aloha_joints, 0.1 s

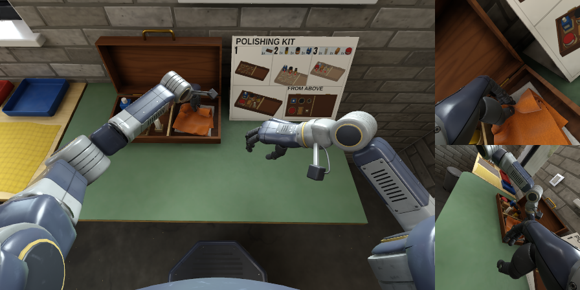R joints 79 47 -93 117 74 -64 -32, 390 -121 163, 9 17 -98, 44 87 20, 39, tips 15 20 124, 23 74 125, 6 74 125, -10 40 66, -22 39 60. L joints 17 54 -69 56 31 -52 32, 656 85 47, 0 0 -100, -99 16 0, 0, tips 15 -38 124, 24 -49 125, 6 -49 125, -10 -43 56, -22 -42 51. Torso joints 630. Base. Head 0 59. Camera 102 -1 675, 52 0 -86, 0 -100 0
[0.299, 0.942, -1.200, 0.979, 0.534, -0.908, 0.550, 0.00, 0.015, -0.038, 0.124, 0.024, -0.049, 0.125, 0.006, -0.049, 0.125, -0.010, -0.043, 0.056, -0.022, -0.042, 0.051, 1.380, 0.827, -1.615, 2.049, 1.294, -1.119, -0.559, 0.41, 0.015, 0.020, 0.124, 0.023, 0.074, 0.125, 0.006, 0.074, 0.125, -0.010, 0.040, 0.066, -0.022, 0.039, 0.060, 0.630, 0.000, 0.000, 0.000, -0.001, 1.025]

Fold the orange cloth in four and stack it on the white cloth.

[0.294, 0.947, -1.197, 0.968, 0.539, -0.904, 0.545, 0.00, 0.019, -0.070, 0.109, 0.019, -0.033, 0.118, 0.004, -0.035, 0.117, -0.010, -0.043, 0.056, -0.021, -0.042, 0.051, 1.380, 0.827, -1.615, 2.048, 1.294, -1.119, -0.560, 0.41, 0.015, 0.020, 0.124, 0.023, 0.074, 0.125, 0.006, 0.074, 0.125, -0.010, 0.041, 0.066, -0.022, 0.039, 0.060, 0.630, 0.000, 0.000, 0.000, -0.001, 1.024]
